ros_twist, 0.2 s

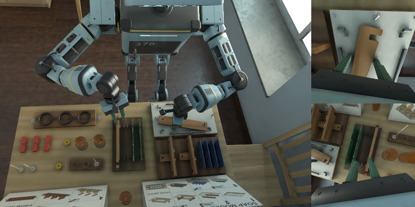R 487 -192 961, 38 19 -90, 42 -91 -1, 28. L 459 94 830, 0 0 -100, -98 21 0, 66. Base. Camera 890 -170 1914, -44 14 -88, 10 99 11

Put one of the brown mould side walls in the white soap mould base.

right_twist: {linear: {x: 0.000, y: 0.000, z: 0.000}, angular: {x: 0.00, y: 0.00, z: 0.00}}
right_gripper: {position: 0.028}
left_twist: {linear: {x: 0.000, y: 0.000, z: 0.000}, angular: {x: 0.00, y: 0.00, z: 0.00}}
left_gripper: {position: 0.026}
cmd_vel: {linear: {x: 0.000, y: 0.000}, angular: {z: 0.00}}
